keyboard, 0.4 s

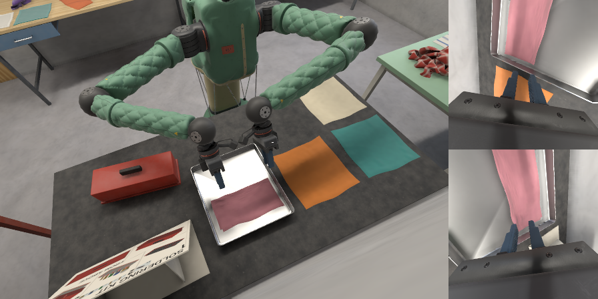R -67 700 303, 20 85 -48, 33 -52 -79, 23. L 114 701 380, 19 85 -49, -32 52 79, 23. Base. Camera 805, -6 84 53, 100 8 0

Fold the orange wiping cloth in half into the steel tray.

R> d65 f5 w13 i7 j3 z7 L> d64 f5 w14 i7 j3 z7 B 0 0 -0.1
